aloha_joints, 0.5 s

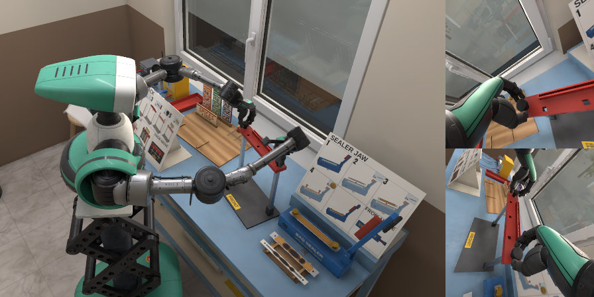R joints 91 12 -68 40 103 -82 -58, 619 -30 321, 0 0 -100, 8 100 0, 26, tips 15 26 125, 24 67 126, 6 67 126, -10 40 66, -21 40 59. L joints 94 47 -81 106 55 -100 90, 536 206 320, 0 0 -100, -79 -61 0, 27, tips 15 -25 124, 24 -67 126, 7 -68 125, -10 -40 66, -21 -39 59. Torso joints 296. Base. Camera 202 -1042 1317, 14 73 -66, 99 -15 4
[1.645, 0.826, -1.420, 1.847, 0.963, -1.753, 1.569, 0.28, 0.015, -0.025, 0.124, 0.024, -0.067, 0.126, 0.007, -0.068, 0.125, -0.010, -0.040, 0.066, -0.021, -0.039, 0.059, 1.594, 0.205, -1.179, 0.706, 1.795, -1.431, -1.017, 0.27, 0.015, 0.026, 0.125, 0.024, 0.067, 0.126, 0.006, 0.067, 0.126, -0.010, 0.040, 0.066, -0.021, 0.040, 0.059, 0.296, 0.000, 0.000, 0.000]

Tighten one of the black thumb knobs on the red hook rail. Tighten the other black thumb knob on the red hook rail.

[1.610, 0.982, -1.375, 1.926, 1.038, -1.443, 1.106, 0.23, 0.015, -0.029, 0.124, 0.024, -0.063, 0.125, 0.006, -0.065, 0.125, -0.010, -0.040, 0.066, -0.021, -0.039, 0.059, 1.582, 0.409, -1.280, 1.132, 1.607, -1.172, -0.336, 0.08, 0.017, 0.049, 0.118, 0.022, 0.055, 0.123, 0.006, 0.056, 0.122, -0.010, 0.040, 0.063, -0.021, 0.040, 0.057, 0.296, 0.000, 0.000, 0.000]
